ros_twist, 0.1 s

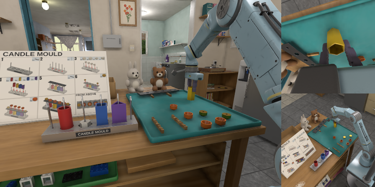R 626 -117 67, 0 1 -100, -100 1 0, 35. Base. Camera -26 321 232, 94 -23 -25, -24 -97 -1

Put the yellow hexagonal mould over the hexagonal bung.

twist: {linear: {x: -0.010, y: 0.043, z: 0.060}, angular: {x: 0.00, y: 0.00, z: 0.00}}
gripper: {position: 0.030}
cmd_vel: {linear: {x: 0.000, y: 0.000}, angular: {z: 0.00}}
